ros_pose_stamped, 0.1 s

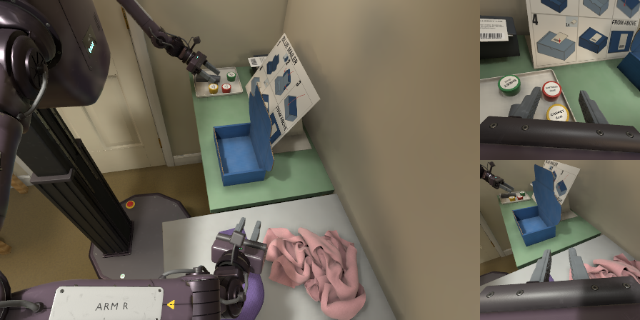R 444 -325 217, 41 81 -41, 91 -40 13, 28. L 420 456 86, 79 -35 -51, -35 -93 11, 63. Base. Camera 350 -600 855, 12 59 -80, 99 -14 5
right_pose: {position: {x: 0.4437, y: -0.3248, z: 0.2174}, orientation: {x: -0.684, y: -0.488, z: -0.481, w: 0.251}}
right_gripper: {position: 0.0281}
left_pose: {position: {x: 0.4204, y: 0.4559, z: 0.0861}, orientation: {x: 0.859, y: -0.128, z: 0.478, w: 0.133}}
left_gripper: {position: 0.0630}
base: {forward: 0.0000, left: 0.0000, turn_left: 0.000}

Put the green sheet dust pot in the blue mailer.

right_pose: {position: {x: 0.4676, y: -0.2978, z: 0.2214}, orientation: {x: -0.676, y: -0.526, z: -0.444, w: 0.265}}
left_pose: {position: {x: 0.4315, y: 0.4706, z: 0.0839}, orientation: {x: 0.879, y: -0.078, z: 0.460, w: 0.096}}
